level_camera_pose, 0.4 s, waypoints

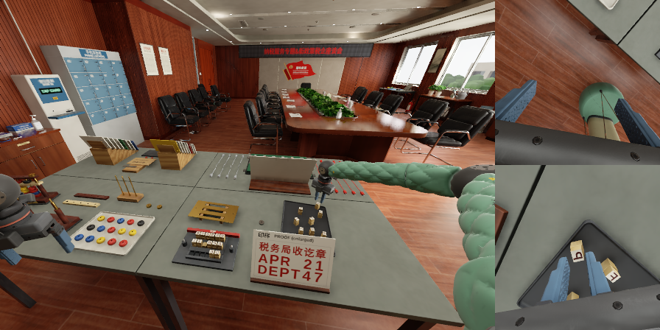R 422 662 785, 0 100 0, 62 0 -78, 24. L -564 442 297, 0 100 0, 96 0 28, 110. Camera 735, 0 48 88, 100 0 0
R605665446500600500562500422024 L359610324500600500596500528110

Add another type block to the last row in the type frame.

R605672446500600500560500420024 L359611324
